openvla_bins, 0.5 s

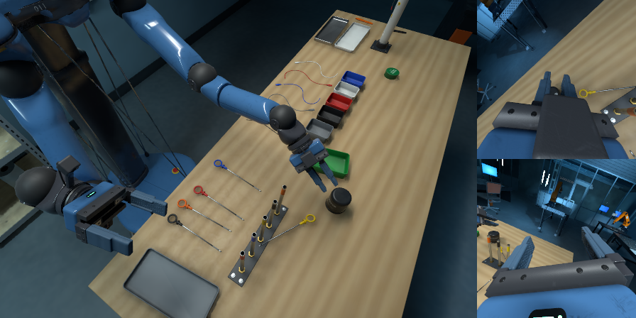R -164 115 449, 94 28 -17, -28 40 -87, 94. L 251 70 720, 59 81 6, -77 53 35, 24. Camera 844, 0 -57 -82

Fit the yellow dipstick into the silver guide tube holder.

129 150 160 128 128 128 254 128 150 160 128 128 128 65
